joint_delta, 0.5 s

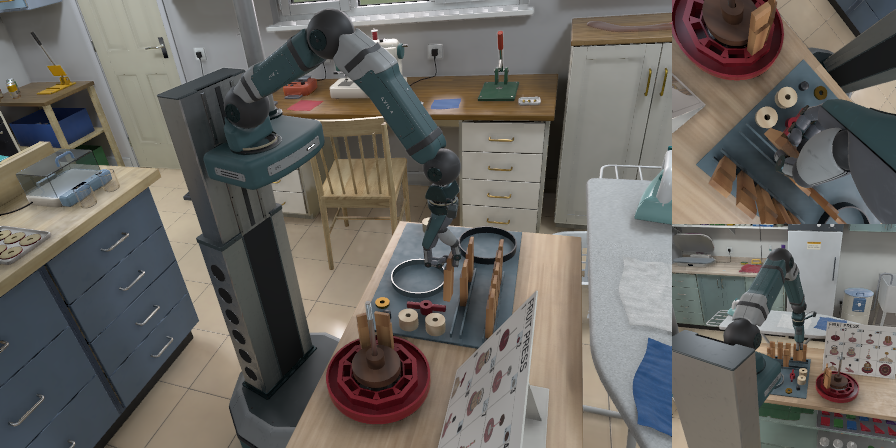R joints -3 53 92 36 164, 627 21 980, 57 19 -80, -76 -26 -60, 0, tips 18 56 116, 22 68 92, 4 70 99. Torso joints 821. Base. Camera 1039 -834 1699, -57 63 -53, 79 59 -14

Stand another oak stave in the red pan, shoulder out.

R615361586554462500t501512492i500499500m500498501 B500500500
